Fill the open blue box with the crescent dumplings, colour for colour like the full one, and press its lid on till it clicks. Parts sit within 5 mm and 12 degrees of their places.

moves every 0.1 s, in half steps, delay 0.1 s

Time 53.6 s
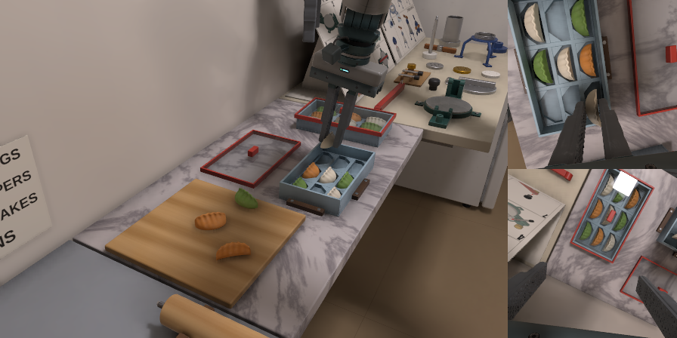C529 R533564517500600500481500402128e612510546 L540606460488599507414486549019e548491384

L497536500e483550497
L499526498e482546493
L499518498502498499510e486536495
L503508498500498500503e492522496
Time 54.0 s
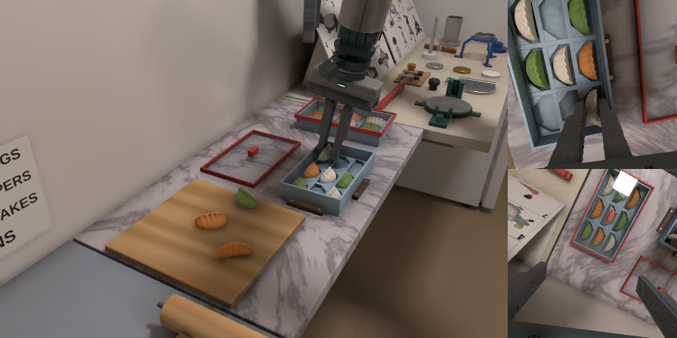C529 R533564517500600500481500402128e612511546 L539613461488599507414486549019e546498384

hold
hold
hold
hold
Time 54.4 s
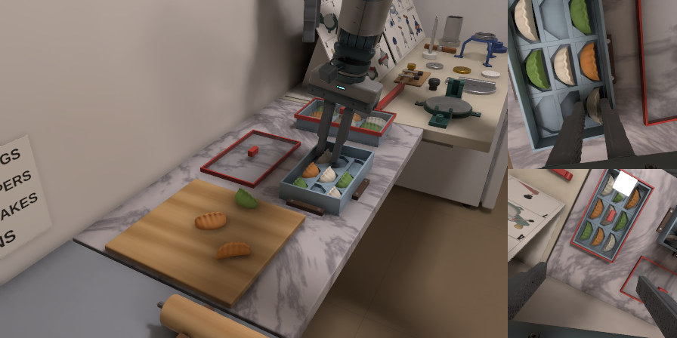C529 R533564517500600500481500402128e612511546 L539613461488599507414486548023e545500384

hold
L506488495
L510476493
L511454492
L510442490502502499507
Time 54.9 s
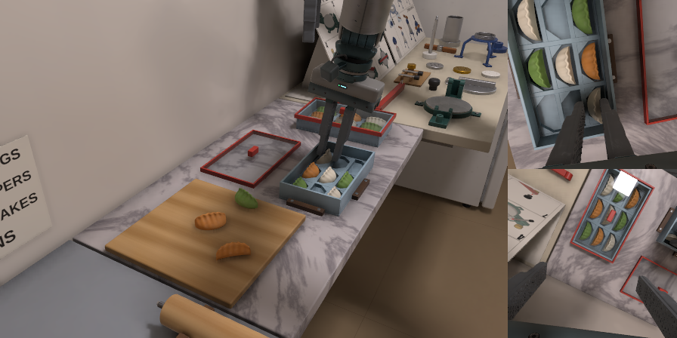C529 R533564517500600500481500402128e612511546 L540612460488599506414486548022e545499384

L500450483502506499500
L480470470499512498500
L451484447498520497500
L427490425496528495500
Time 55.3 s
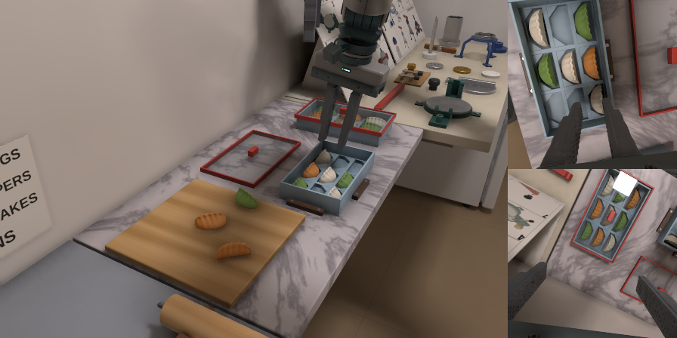C529 R533564517500600500481500402128e612511546 L540604458488599507415486551029e545493379

L412490408496534495500
L409492403496536495500
L407494402496536495500
L409498403495536496500
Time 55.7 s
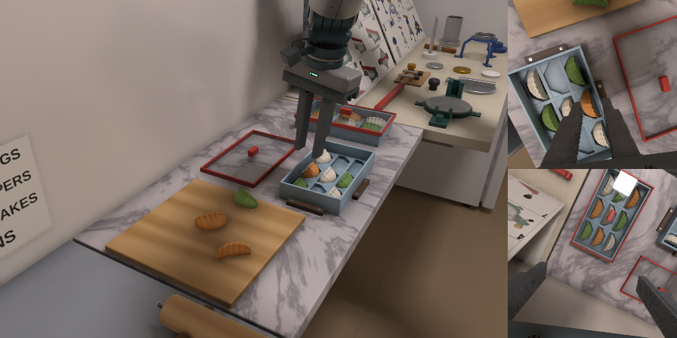C529 R533564517500600500481500402128e612511546 L525602443493599507426490567029e537496363

L407498405495536496500
L407502405493536498500
L406504403493536498500
L407506402493536498500
